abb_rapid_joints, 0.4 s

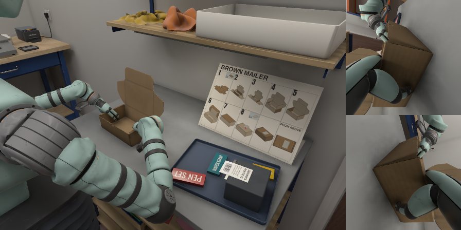R joints 34 34 -37 106 68 -55 -30, 487 -47 820, 47 15 -87, 7 97 21, 6, tips 11 33 101, 18 50 103, 4 52 103. L joints 26 40 -18 99 99 -68 -60, 500 167 819, 45 -21 -87, 4 98 -21, 5, tips 10 -33 102, 18 -49 104, 4 -52 104. Torso joints 227. Base. Camera -60 -647 1415, 66 53 -52, 62 -78 -1
T_ROB_R: MoveAbsJ [33.5,34.3,-36.7,106.4,67.9,-55.4,-30.2], vmax, fine, tool0;
T_ROB_R: g_MoveTo 5.6;
T_ROB_R: Set_thumb [10.6,32.9,101.5];
T_ROB_R: Set_index [17.6,50.3,102.8];
T_ROB_R: Set_middle [3.5,52.1,103.4];
T_ROB_L: MoveAbsJ [25.7,40.2,-18.5,99.3,99.5,-67.8,-60.0], vmax, fine, tool0;
T_ROB_L: g_MoveTo 4.8;
T_ROB_L: Set_thumb [10.3,-33.0,102.0];
T_ROB_L: Set_index [17.6,-49.1,104.3];
T_ROB_L: Set_middle [4.0,-51.7,104.2];
Set_torso [226.5];
Set_base [0.0,0.0,0.0];

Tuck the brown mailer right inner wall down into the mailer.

T_ROB_R: MoveAbsJ [32.9,33.8,-37.2,104.6,67.7,-53.4,-33.5], vmax, fine, tool0;
T_ROB_R: g_MoveTo 0.5;
T_ROB_R: Set_thumb [14.8,41.9,98.5];
T_ROB_R: Set_index [17.6,46.2,101.9];
T_ROB_R: Set_middle [3.5,47.9,103.4];
T_ROB_L: MoveAbsJ [25.2,39.2,-18.4,98.3,98.9,-67.3,-62.6], vmax, fine, tool0;
T_ROB_L: g_MoveTo 0.6;
T_ROB_L: Set_thumb [14.3,-43.2,98.5];
T_ROB_L: Set_index [17.1,-40.5,101.2];
T_ROB_L: Set_middle [4.0,-49.6,103.5];
Set_torso [224.5];
Set_base [-0.1,-0.1,0.0];
